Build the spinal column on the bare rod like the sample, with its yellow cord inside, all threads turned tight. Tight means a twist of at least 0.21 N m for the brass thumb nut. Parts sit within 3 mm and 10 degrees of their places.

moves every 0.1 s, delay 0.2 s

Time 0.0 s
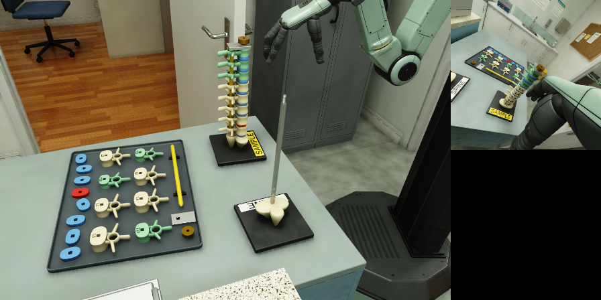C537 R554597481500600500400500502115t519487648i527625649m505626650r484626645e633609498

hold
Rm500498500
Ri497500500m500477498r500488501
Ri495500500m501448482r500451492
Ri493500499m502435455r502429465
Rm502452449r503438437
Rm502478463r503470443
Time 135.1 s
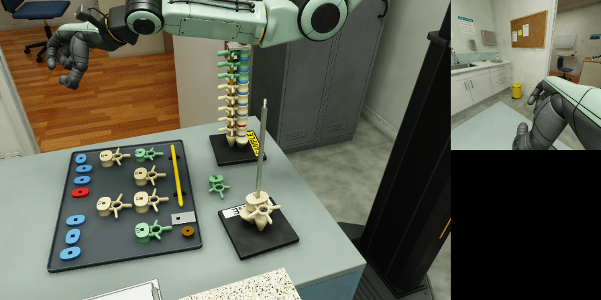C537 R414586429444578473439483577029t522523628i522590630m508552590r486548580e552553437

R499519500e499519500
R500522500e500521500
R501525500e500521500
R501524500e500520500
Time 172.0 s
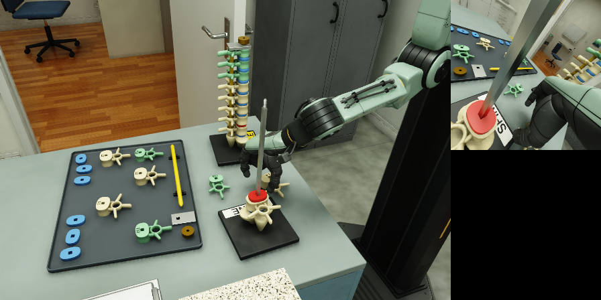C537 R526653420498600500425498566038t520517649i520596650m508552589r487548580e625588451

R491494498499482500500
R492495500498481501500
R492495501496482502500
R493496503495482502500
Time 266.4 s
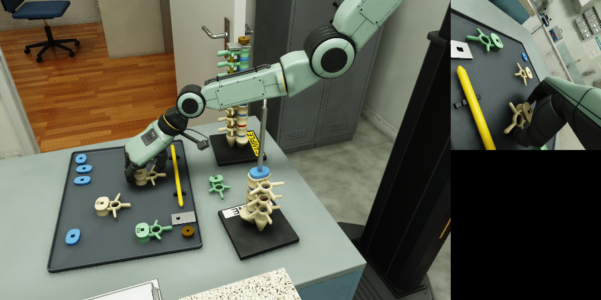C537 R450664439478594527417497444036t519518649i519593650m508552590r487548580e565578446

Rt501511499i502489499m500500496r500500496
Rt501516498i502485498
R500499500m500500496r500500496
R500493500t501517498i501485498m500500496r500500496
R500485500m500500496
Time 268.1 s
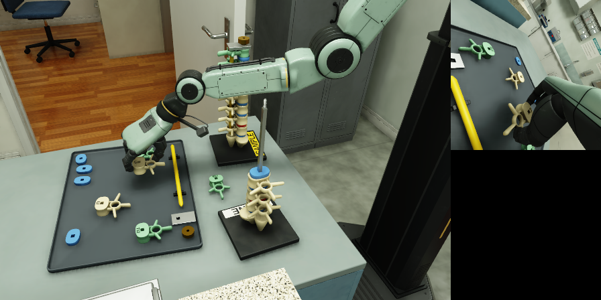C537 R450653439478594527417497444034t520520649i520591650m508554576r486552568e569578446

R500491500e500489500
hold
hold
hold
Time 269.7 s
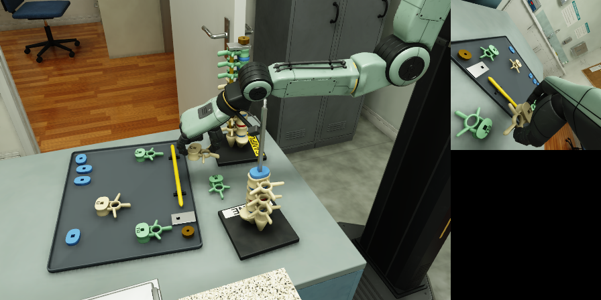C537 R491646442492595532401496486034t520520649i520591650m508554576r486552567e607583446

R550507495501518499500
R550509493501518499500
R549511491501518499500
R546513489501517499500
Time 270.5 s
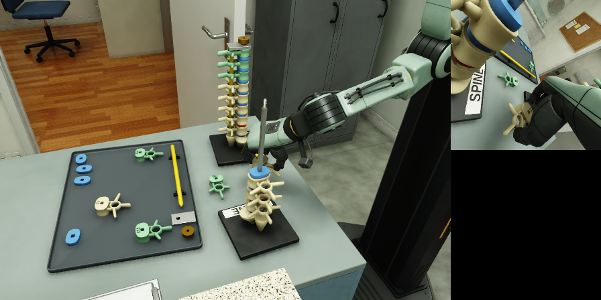C537 R534653437508594533407495536034t520519649i520591650m508554576r486552567e631583454

R503502499
R501501499
hold
R500501500
R500509500
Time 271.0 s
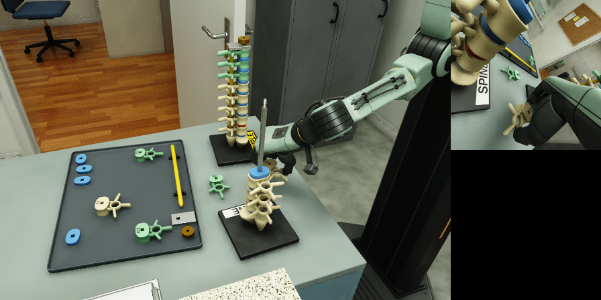C537 R538655435511594533409496540034t520520649i520591650m508554576r486552567e631583456

R500518499
R499519499
R500515500
R500511500
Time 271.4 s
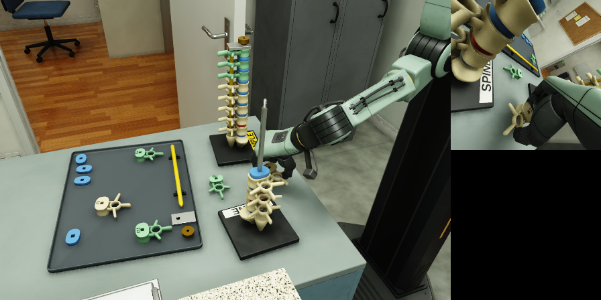C537 R538661435511594533409497540034t520520649i520591650m508554576r486552567e629583454

R500508500
R500504500
hold
hold
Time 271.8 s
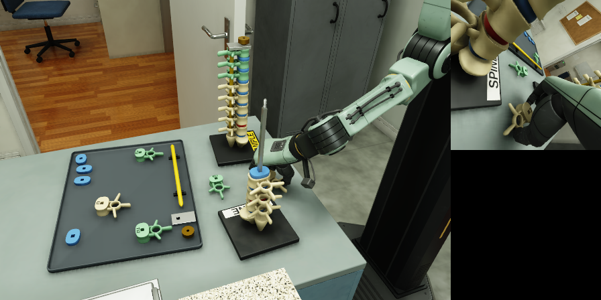C537 R538665435511594533409497540034t520520649i520591650m508554576r486552567e628583454

Rt501512498i501489498
Rt500504500i500496500
Rt500499500i500501500
hold
Rt500499500
Ri500501500
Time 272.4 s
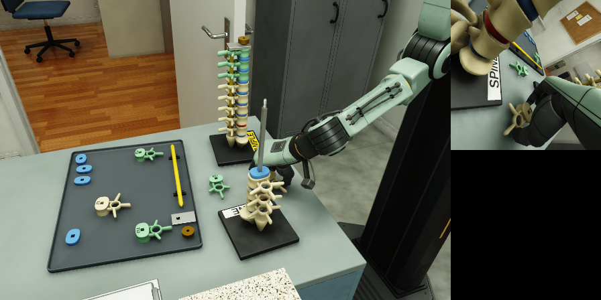C537 R538665435511594533409496540036t520518649i519592650m508554576r486552567e628583454

Rt500497500i500503500
Rt500494500i500507500m500499504r500498503
Rt500493500i500507500m500498508r501497507
Rt500496500m500498509r501497508
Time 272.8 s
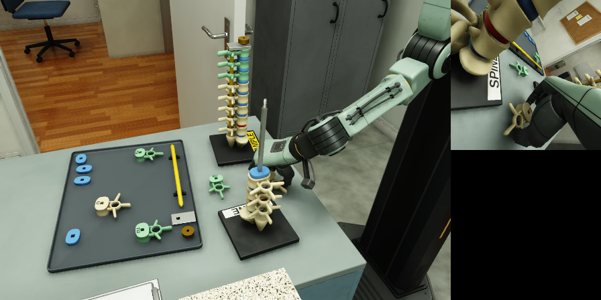C537 R538665435511594533409496540039t519516649i519595650m508554576r486552567e628583454

Rm500499508r501498508
Rm500500506r500500505
R500499500t500501500r500500504
R500494500
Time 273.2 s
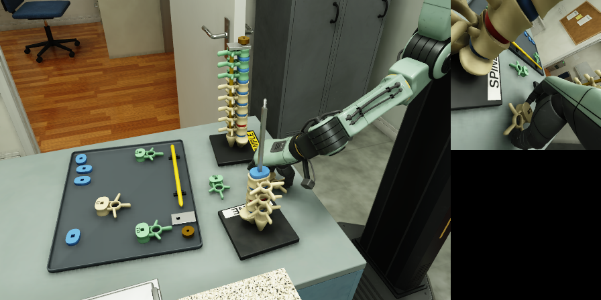C537 R538665435511594533409496540046t519511649i519601650m508552586r487548577e628583454

R500488500m500500501
R500486500
R501489500
R501494500
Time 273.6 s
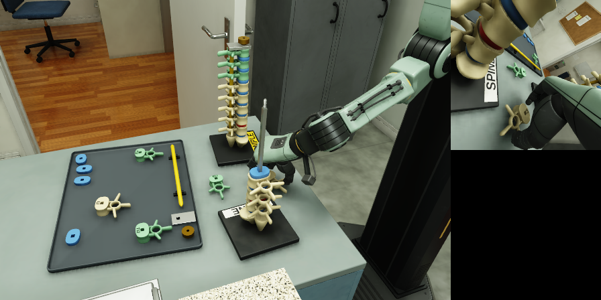C537 R538661435511594533409496540045t520512649i519601650m508552589r487548580e630583455

R500498500
hold
hold
R497499500498497500500t500503500i500497500
R491496499495494501500t500505500i500495500
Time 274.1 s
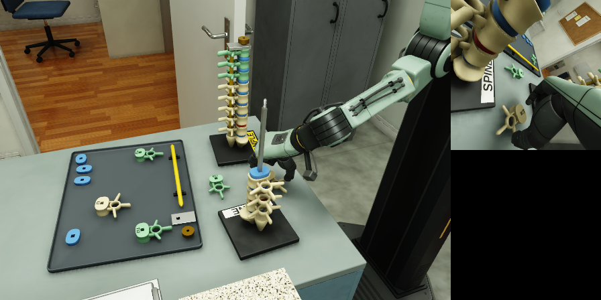C537 R538659435511594533409496540045t520512649i519601650m508552589r487548580e630583455

R478493495494492502500
R466490491494490502500t500504500i500495500
R461489489492488502500t500501500i500498500
R464489491491487502500t500506499i501494499m500500498r500500498
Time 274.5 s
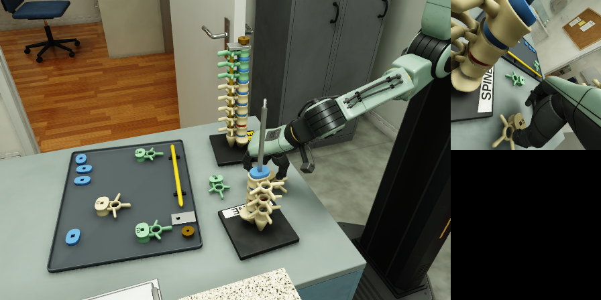C537 R531657433506596527405498531039t520516649i519596650m508552589r487548580e631583454

R475490497490487502500t500502500i500499500m500500501r499500500
R488492502490487502500t500503500i500496500m500501500r499500500
R498494506489487501500t500499500i500502500m500500501r500500501
R504495508489487500500i500501500
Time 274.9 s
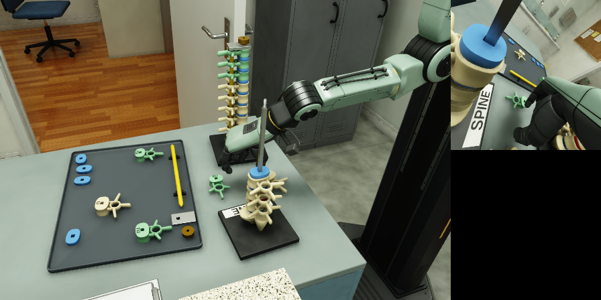C537 R517653430501599514401499512033t520520649i520592650m508552589r486548579e628583450

R508496509489487500500
R510498510489487499500
R512499512489488499500
R515499513489487498500
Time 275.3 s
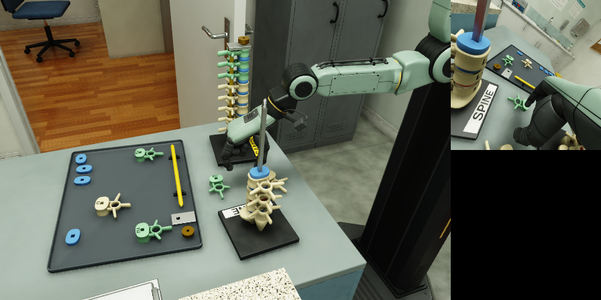C537 R519651433500600497400500492034t519519648i520593650m508552589r487548579e634583449

R517499513489487497500
R517500512489487496500
R516501512490487496500
R515501511491488496500
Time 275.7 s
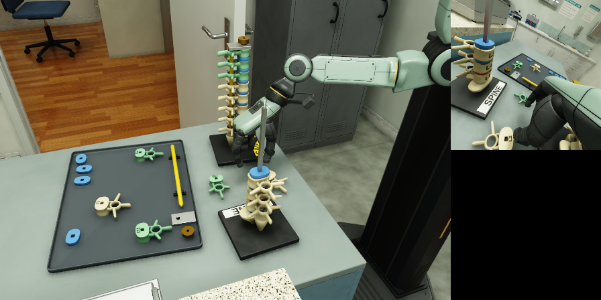C537 R526650438505598481404499473034t519519648i520593650m508552589r487548579e635582444

R512501509493491496500
R508502506496494497500
R504501503498497498500
hold
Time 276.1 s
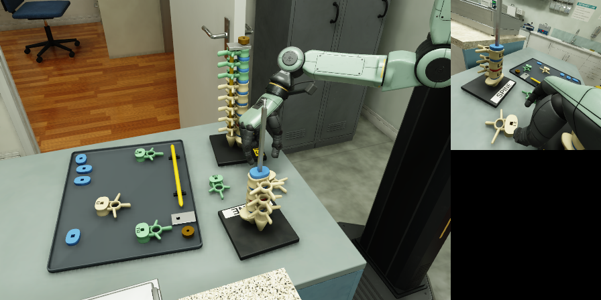C537 R532651442513594470409499458034t519519648i520593650m508552589r487548579e629583443

hold
hold
hold
R503506494500498500500
R506512488
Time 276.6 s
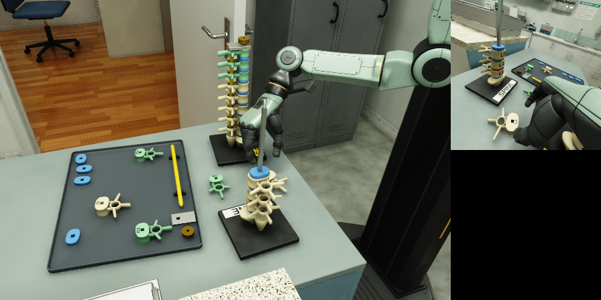C537 R533651443515594469410500457034t519519648i520593650m508552589r487548579e627583443

R506518488500498500500
R504521491500498500500
R502520496
R500518499
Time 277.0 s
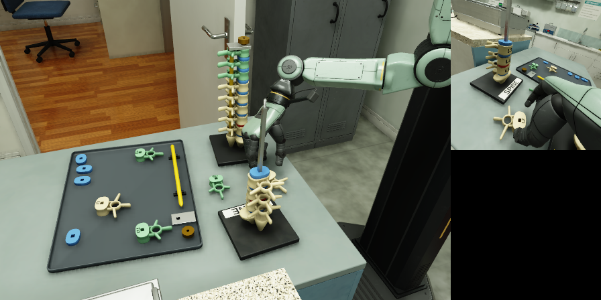C537 R535657438516594470411500454034t519519648i520593650m508552589r487548579e628583443

R500514500
R500509500
R500504500
R500501500
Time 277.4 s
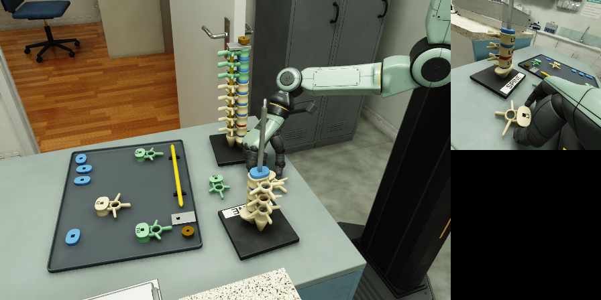C537 R535664438516594470412500453034t519519648i520593650m508552589r487548579e627583444

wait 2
Rt500503500i500497500
Rt500505500i500495500
hold
Rt500504500i500496500
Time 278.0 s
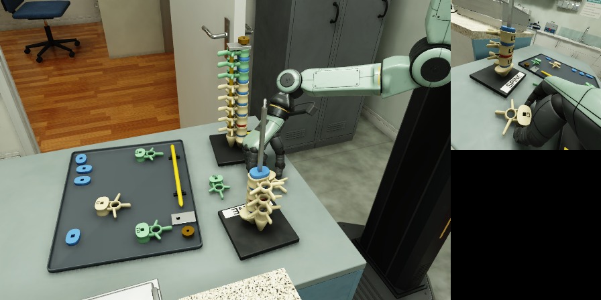C537 R535665438516594470411500454033t520520649i520592650m508552589r487548579e626583444

Rt500504500i500496500
Rt500499500i500499500
Rt500504499i500495499m500500499r500500499
Rt501510498i501490498m500500497r500500497
Rt501515497i502486497m500500496r500500496
Rm500500496
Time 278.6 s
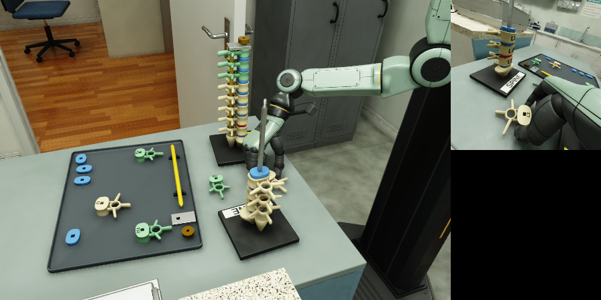C537 R535665438516594470411500454028t519523649i520588650m508552589r487548579e626583444

R500496500t501515498i502486498m500500496r500500497
R500489500m500500496r500500497
R500479500m500500496r500500497
R500470499i502485497m500500496r500501497
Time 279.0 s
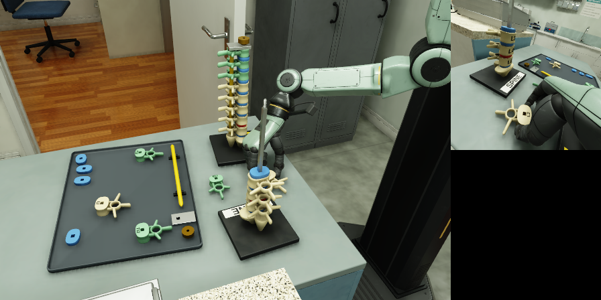C537 R535663438516594470411500454025t520525648i520587650m508552584r487548575e627583444

R498463497500501499500m500500496r500501497
R496456493499502499500
R494453490m500501497r500501497
R493452488499502500500
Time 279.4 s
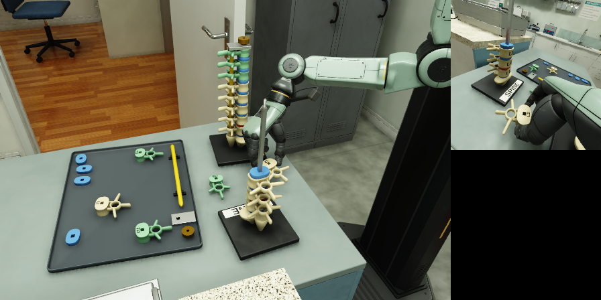C537 R535649437516594470411500455025t520525649i520587650m508552579r487549571e631583443

R493452488499502499500
R494452489499502499500m500501499r500502498
R493452489498503500500
R493452489499503500500
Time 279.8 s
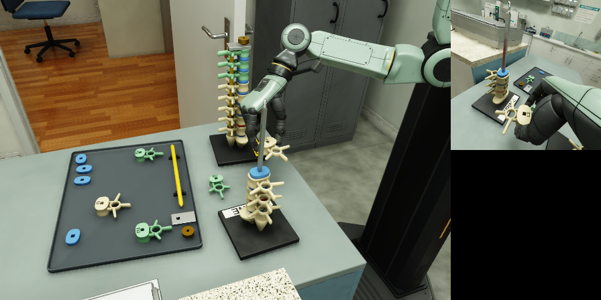C537 R532630432515594469410500457026t520525649i520587650m508553576r487550569e631583444

R494452488499504499500
R494451488499505499500
R494452488500505500500
R493452488500505500500
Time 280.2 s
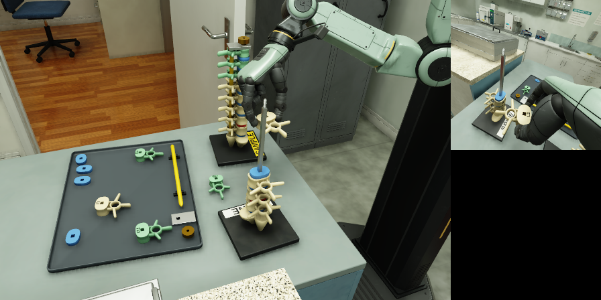C537 R529608427513594467407500462026t520525649i520587650m508554576r486552567e628583445

R493453487500506500500
R491454485500508500500
R489459481500509500500
R485468476500510500500
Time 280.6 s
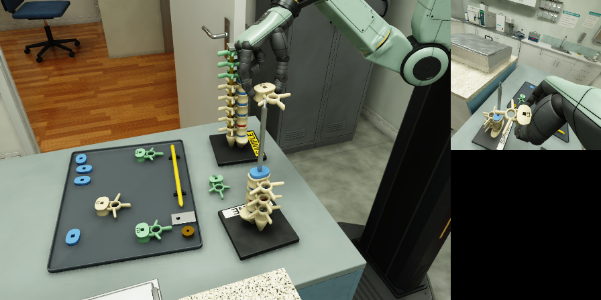C537 R526586421510594467404500471026t520525649i520587650m508554576r486552567e618584447

R484481475500509500500
R487495480500506500500
R492503488
R497502495
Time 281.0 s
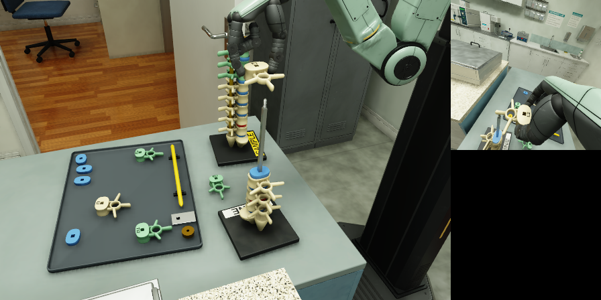C537 R520572412505594466401500485026t520525649i520587650m508554576r486552567e605583446

hold
hold
hold
R504501494499501500500
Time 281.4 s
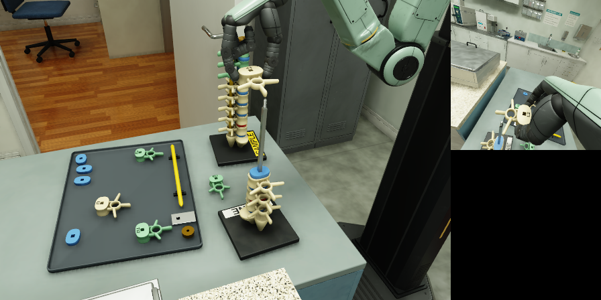C537 R518573408504594466401500487026t520525649i520587650m508554576r486552567e604582445

R509502487498501499500
R512502482498500499500
R512503481497500499500
R510503484497500499500
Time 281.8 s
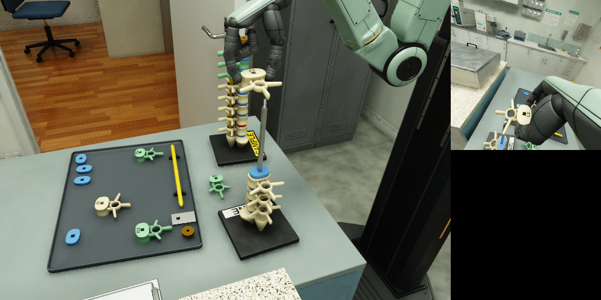C537 R520574404505593464401501488026t520525649i520587650m508554576r486552567e607583445

R507502489498500499500
R504504494
R501508498
R500511500
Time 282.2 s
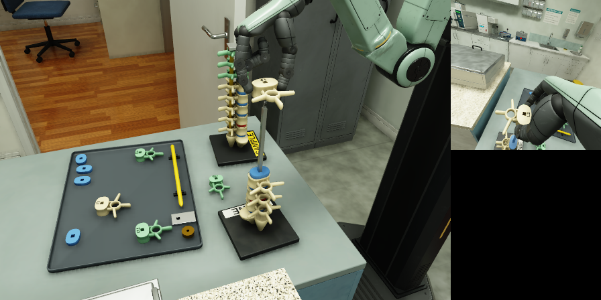C537 R524575398506592462401502488026t520525649i520587650m508554576r486552567e610583445

R500512501
R500515501
R500519500
R500524500
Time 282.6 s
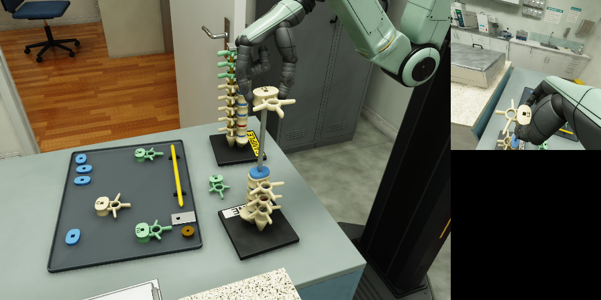C537 R524579398506592461401502488026t520525649i520587650m508554576r486552567e613583446

R501531500
R500539500
R500546500
R500549500
